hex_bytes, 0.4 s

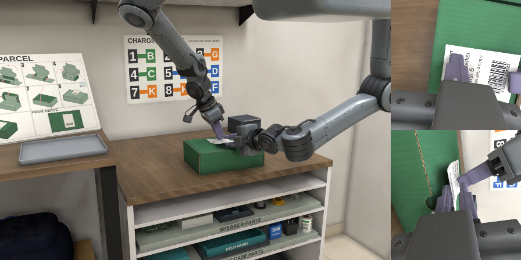R 114 314 1067, -51 26 82, -13 -97 22, 14. L 88 320 1153, 38 89 24, 34 11 -93, 0. Base. Camera 414, 0 25 97, 100 1 0

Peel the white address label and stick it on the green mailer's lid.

7D67E865F85A8257E8D938238067C27CB7F67EDB3B800800800
